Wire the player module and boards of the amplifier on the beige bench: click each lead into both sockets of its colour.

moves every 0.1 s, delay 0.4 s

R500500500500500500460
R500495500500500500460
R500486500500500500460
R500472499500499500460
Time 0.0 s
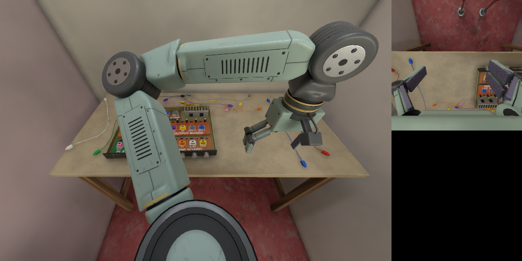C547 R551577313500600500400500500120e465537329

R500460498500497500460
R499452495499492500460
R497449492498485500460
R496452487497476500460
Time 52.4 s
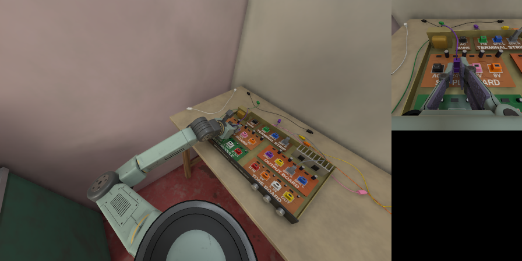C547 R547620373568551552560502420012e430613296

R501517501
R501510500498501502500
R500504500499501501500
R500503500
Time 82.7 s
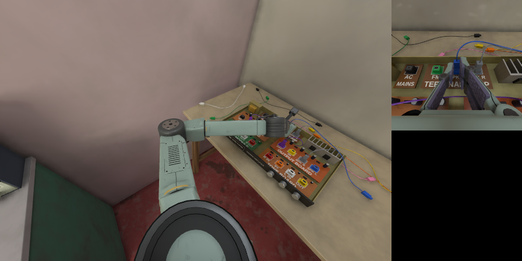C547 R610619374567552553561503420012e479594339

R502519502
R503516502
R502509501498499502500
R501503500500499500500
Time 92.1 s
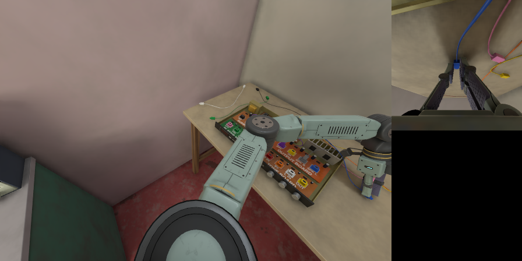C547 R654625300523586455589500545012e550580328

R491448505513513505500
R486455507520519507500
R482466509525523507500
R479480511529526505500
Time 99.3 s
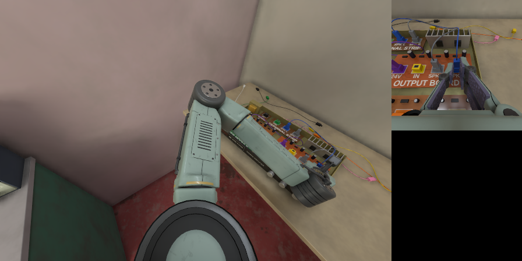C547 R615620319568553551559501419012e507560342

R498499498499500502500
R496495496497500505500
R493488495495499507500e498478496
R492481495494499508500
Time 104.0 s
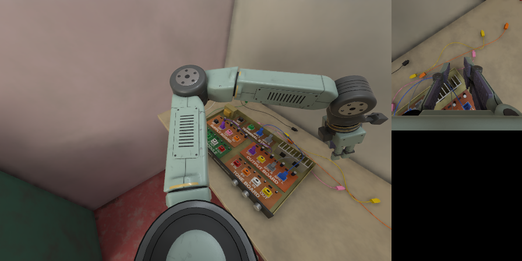C547 R616594322553585501498502400030e496549340

R490499534501512509500
R487499547502517512500
R485499555504520514500
R483499560505522515500
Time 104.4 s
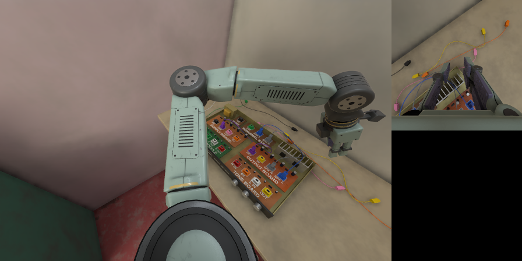C547 R615593325550587499494502400030e495549340

R483499561507522516500
R482499561508522515500
R482499561510523515500
R482500560511523513500
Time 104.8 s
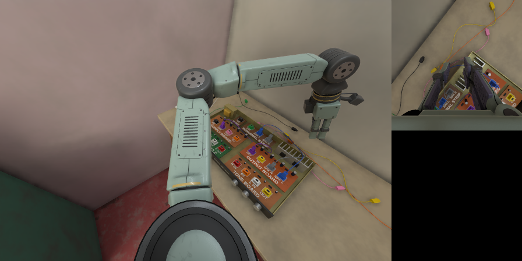C547 R609593346533594491468502405030e499551341

R482500560513523513500
R481500560514523512500
R480499561515523511500
R480499560516522509500
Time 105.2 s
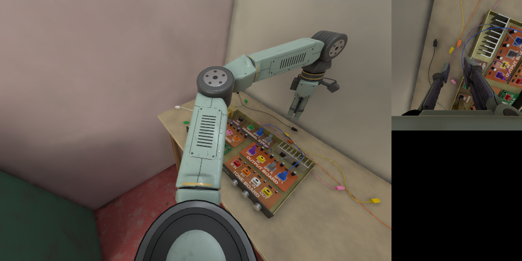C547 R601592371510599495438502421030e512549340

R479500560517523508500
R479501560517523507500
R479504559517523506500
R480512555517521504500
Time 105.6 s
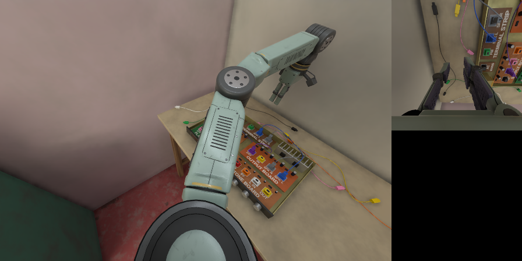C547 R593593396495599512416502446030e523548337

R481522550515519503500
R485532540512515501500
R490538528509511500500
R495541517507507500500
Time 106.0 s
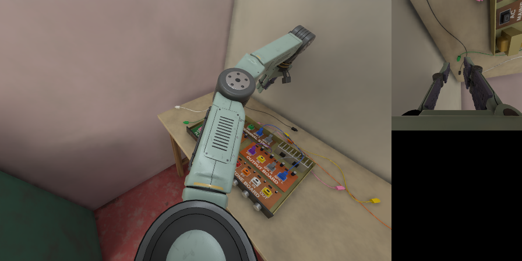C547 R584594420494593536403502477030e523549337

R499538507
R500530502
R500520501
R500510500
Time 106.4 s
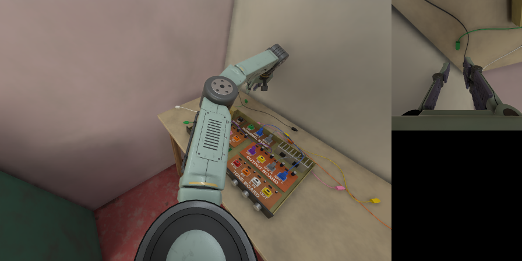C547 R578608435500587549400502497030e515556341

hold
hold
R500500500
hold
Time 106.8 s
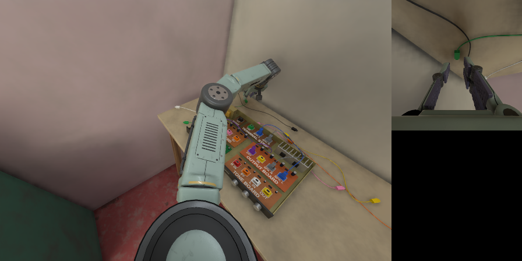C547 R578619436501586551400502498030e513562342

hold
hold
R500501500
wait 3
R500502500500501500500
R500504499500501501500
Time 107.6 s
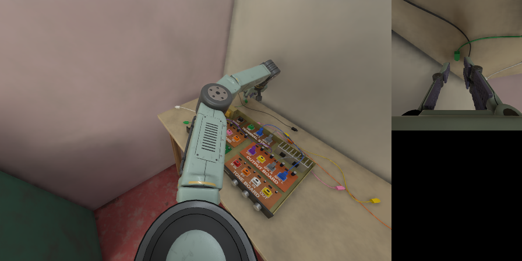C547 R578620436501586551400502498030e512563342

R500507499500501501500
R501509500500501501500
R500510500500501501500
R501509500500501501500
R500507500
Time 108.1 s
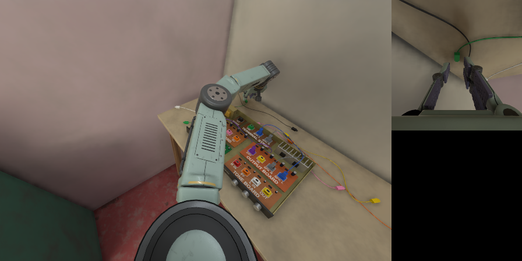C547 R578621436501586551400502499030e512563342

R500505500
hold
hold
R500502500500500500470
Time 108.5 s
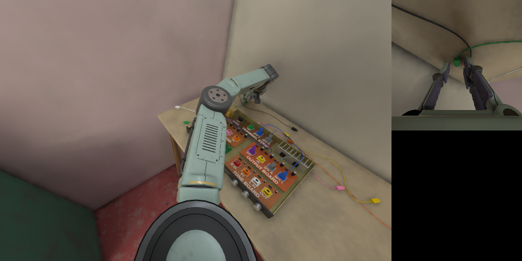C547 R578624436500586551400500500030e513565342

hold
hold
hold
R501501500
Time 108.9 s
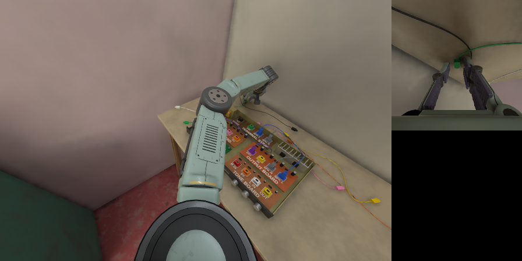C547 R578625436500586551400500500030e513565342

hold
hold
hold
hold
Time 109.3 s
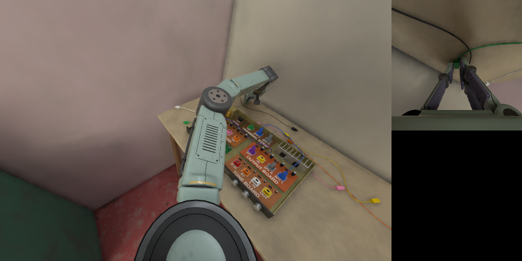C547 R578626436500586551400500500013e513565342

hold
hold
hold
R500492500
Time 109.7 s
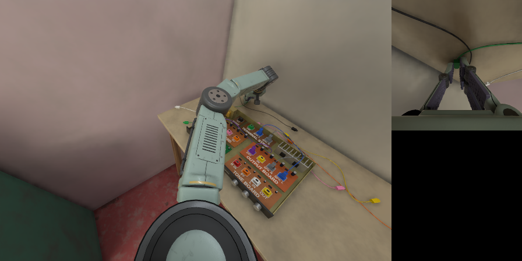C547 R578626436500586551400500500012e513565342

R500481500
R497466499499498500500
R493456497497494500500
R484450493494487500500
R474449489491479499500
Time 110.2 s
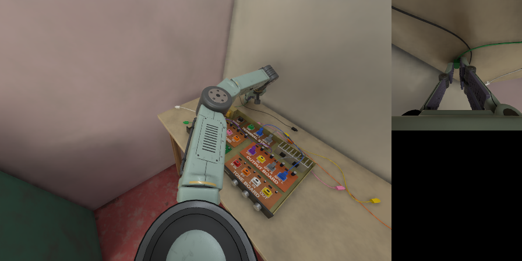C547 R578624436500586551400500500012e513565342

R461457484488470497500
R449465480485463495500
R441480477483460492500
R436491475483458489500
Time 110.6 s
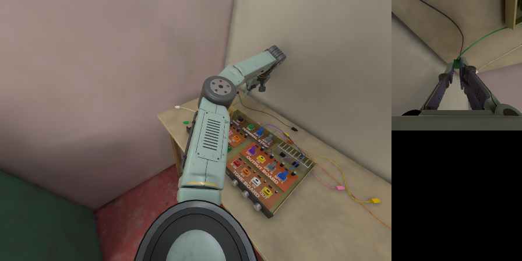C547 R574605434495589546401500487012e514556341

R433499474485459486500
R433501474487462484500
R432501473489464483500
R431501471490465481500
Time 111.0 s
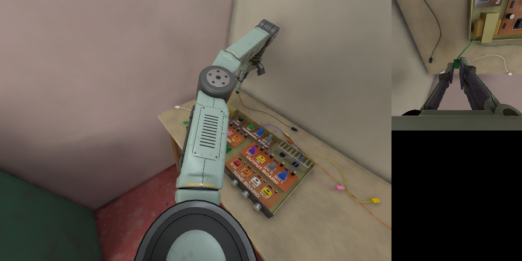C547 R552592425486597520421502439012e511549340

R432501469493468480500
R438501466496470480500
R465502458498472480500
R498502454500474479500
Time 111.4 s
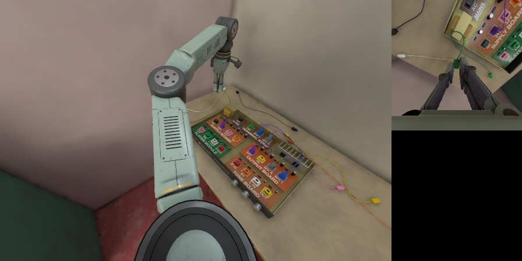C547 R525592414504600501465502406012e481548338

R532502461502477480500
R553502472503479480500
R564503478504481480500
R566503480507482480500e492519494
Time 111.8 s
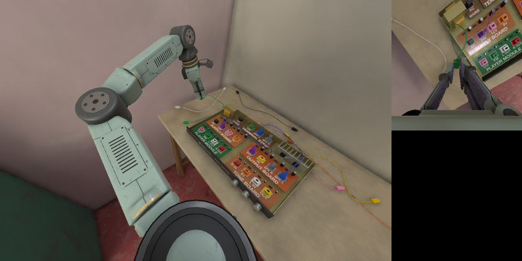C547 R506593398532595505508503400012e444554322

R566503481509484481500
R567503481509486481500
R562504482509490483500
R556507484509493485500
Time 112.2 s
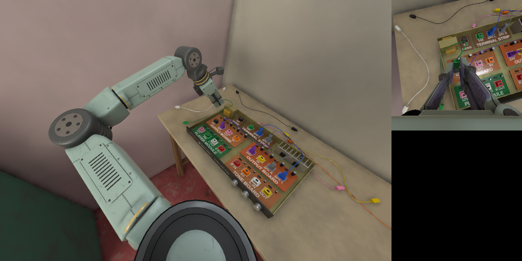C547 R527594386553582523538502407012e431561312

R543516487507495488500
R533525490505497491500
R519531494503498494500
R509532497502499497500
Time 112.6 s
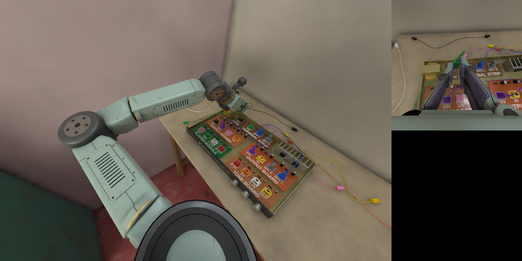C547 R554595379564563543554502416012e432565313

R502527499
R500519500
R500509500
R500503500
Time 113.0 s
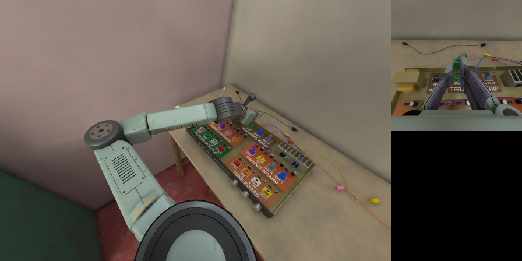C547 R565606376569553550558501419012e437577318

hold
hold
R499502495
R498504490500499501500
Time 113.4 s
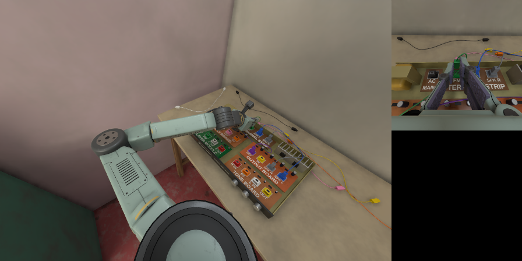C547 R566613376569552550558501419012e437585318

R498507488
R499508491
R500510493
R499511497
R500507501
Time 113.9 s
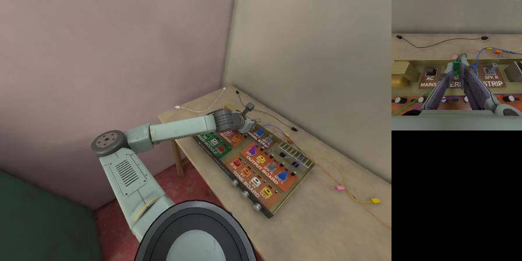C547 R565614373568553551559502419012e437587317

R501501504
R501499507
R501499509e502492504
R501499509e502493504
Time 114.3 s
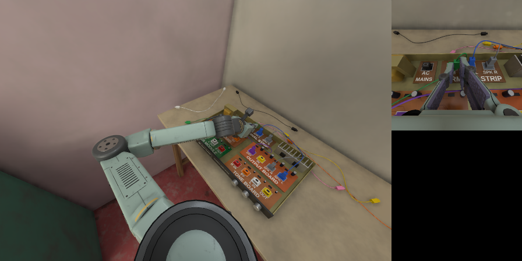C547 R565618371568553551559502419012e436590315

R501499508
R501499505
hold
R500500500
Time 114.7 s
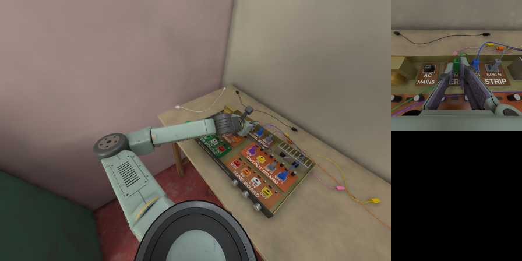C547 R565618374568553551559502419012e437589316

hold
hold
R500502500500501499500
R500505500501501498500
R500507500500500499500
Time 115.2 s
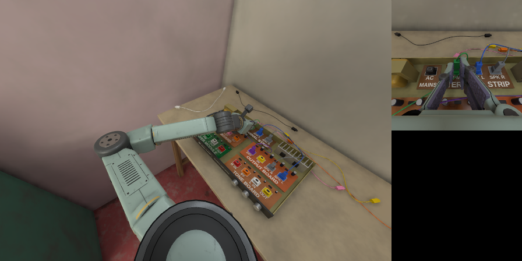C547 R565617375568553551559502419012e437588317

R500508501
R500510501
R501512501498500502500
R501513501
R501515501497500504500
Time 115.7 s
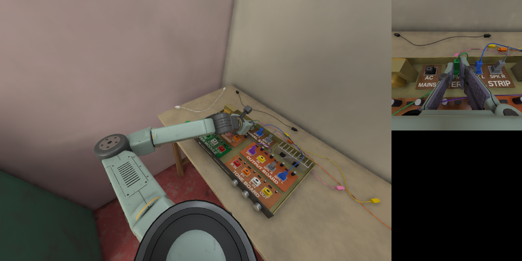C547 R565618375570551551558501419012e437590316

R502517501
R502516501
R502517502496500504500
R502517502
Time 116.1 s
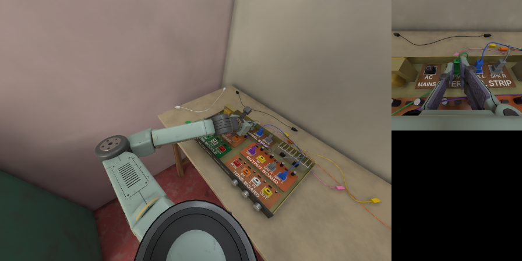C547 R566619376570550551558501419012e437592316

hold
R501515501497499503500
R501509501498499502500
R500504500499499500500
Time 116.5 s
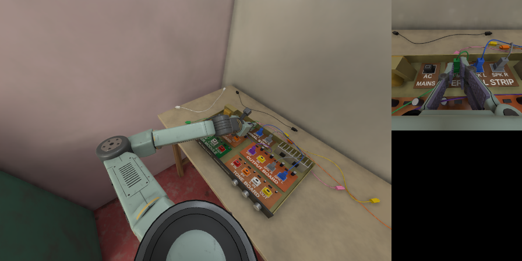C547 R566621376569551551558502419012e438592317

R500502500
hold
hold
R500504500499500501500
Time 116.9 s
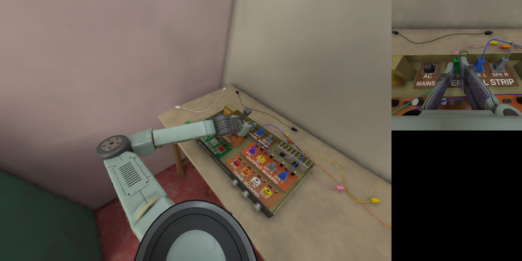C547 R566621376569552551558502419012e438592317

R500507500
R500509501499500502500
R500511501498500502500e502496503
R501514501497500503500
R501515501
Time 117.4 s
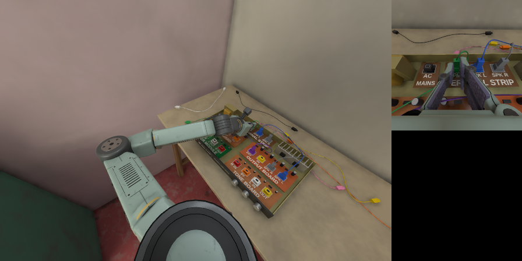C547 R565620376569552551559501419012e437592316

R501517501497500504500
R501518501
R501519501496500504500
R501517501
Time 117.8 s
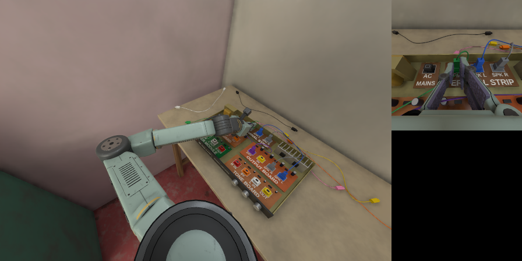C547 R566621376569551551559502419012e438592317

R500511501498500502500
R500505500499500501500
R500503500
R500503500499500500500
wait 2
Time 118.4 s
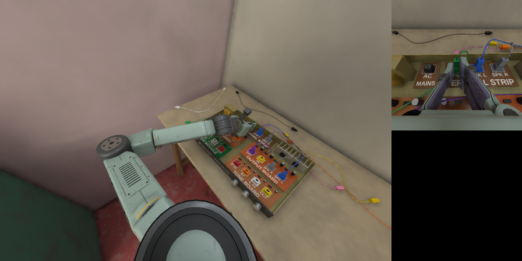C547 R566621376569551551558502419012e437592317

R500501500
R500500500500500500500
hold
hold
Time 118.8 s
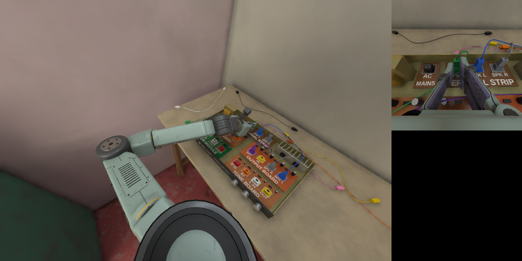C547 R565621376569551551558501419012e437592316

R500500500500500500518
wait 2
R499500500
R496497498498500503500
R493493496495500507500
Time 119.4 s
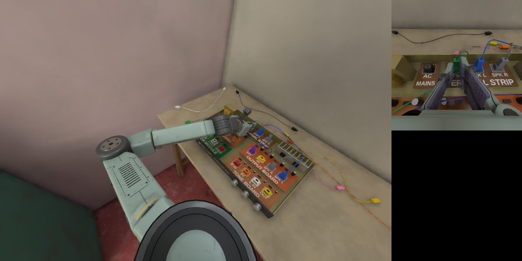C547 R565620375569551550558501419014e437592316

R490488493492500511500e501450509
R488485491490500513500
R488477491490500513500
R490470492492500512500
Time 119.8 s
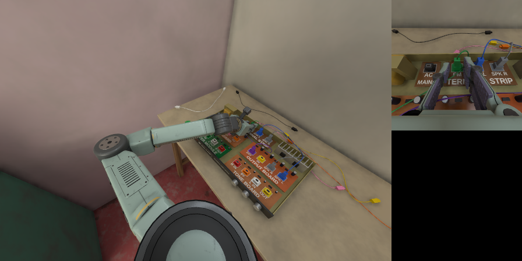C547 R564620375568554549558501419030e437590316

R490465497493501509500
R488465502494503507500
R479468508492505509500
R470472511490507513500
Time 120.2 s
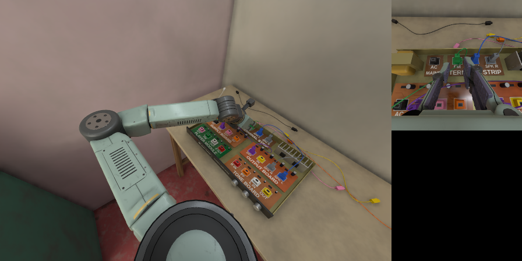C547 R559612371556571541558501419030e438569319

R461481514487510518500
R453490516485512523500
R449497518485513526500
R447499518487514527500
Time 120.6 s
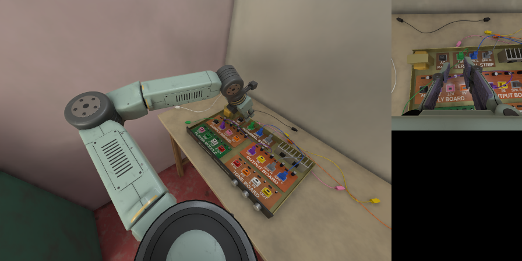C547 R552597373548582530554500416030e440554319

R447501517489514528500
R445501518490514531500
R446502517492514532500
R447503516495513531500
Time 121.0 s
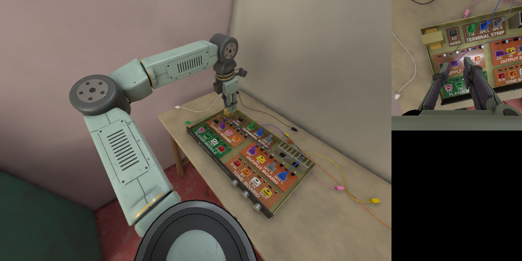C547 R533593379521598506539497408030e446546321

R450503514497512530500
R455504513498511528500
R465509510500509522500
R474515507501506516500
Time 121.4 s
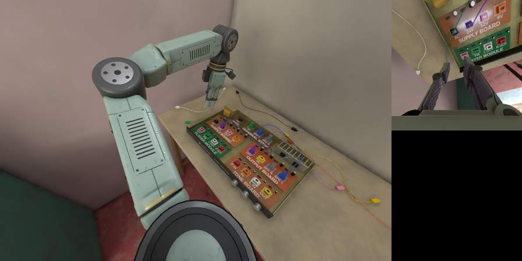C547 R511593386480598492520496402030e458539326

R484523504501504510500
R493526502
R498523500500500502500
R500516500
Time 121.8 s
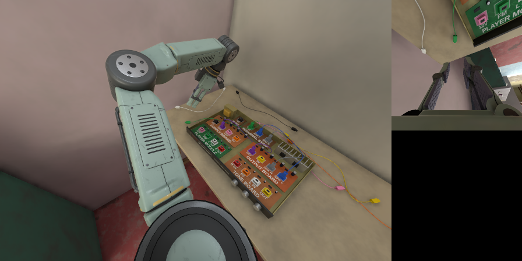C547 R494595391447585495507499400030e464536328

R500509500
hold
hold
hold
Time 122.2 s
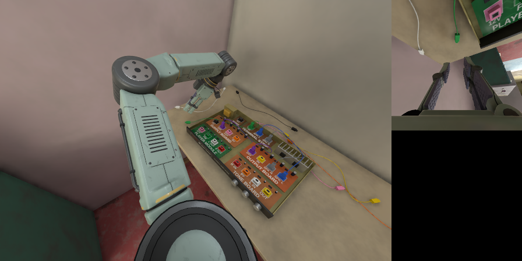C547 R491605391441581497505499400030e464539330

R500503500500501499491
R500506500
R499511500501501499500
R500515500501502498500
R500519500500502497500
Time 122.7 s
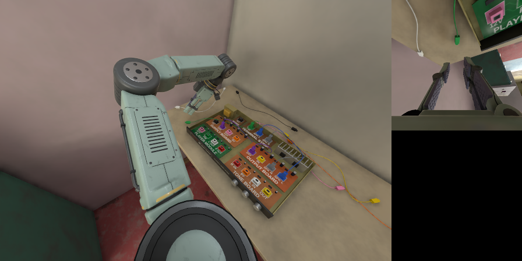C547 R491606391441581497505499400030e464540330

R500521500500502497500
R500522500500502498500
R500522499500502498500
R500520500
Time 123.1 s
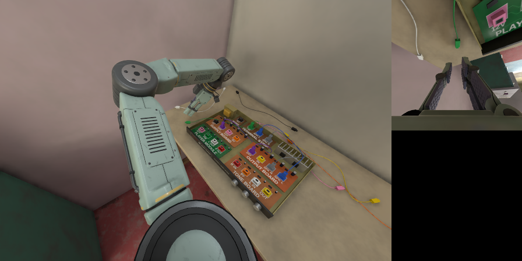C547 R491611391443582499503500400021e463542330

R499517500
R500513500
R500508500
R500504500
